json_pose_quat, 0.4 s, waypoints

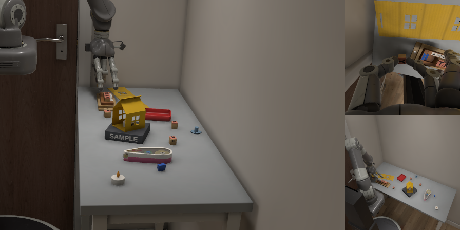R 414 263 58, 0 0 -100, 19 -98 0, 17, tips 0 -22 175, 30 109 168, 0 18 177, -30 108 169. Camera 188 -1761 617, 25 91 -32, 97 -23 8
{"arm": {"position": [0.414, 0.263, 0.058], "rotation": [0.001, -0.995, -0.095, -0.001], "gripper": 0.017, "thumb": [0.000, -0.022, 0.175], "index": [0.030, 0.109, 0.168], "middle": [0.000, 0.018, 0.177], "ring": [-0.030, 0.108, 0.169]}}

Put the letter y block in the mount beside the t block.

{"arm": {"position": [0.420, 0.228, 0.080], "rotation": [-0.001, -0.942, -0.336, 0.001], "gripper": 0.003, "thumb": [0.000, -0.015, 0.173], "index": [0.030, 0.097, 0.175], "middle": [0.000, 0.007, 0.174], "ring": [-0.030, 0.098, 0.175]}}
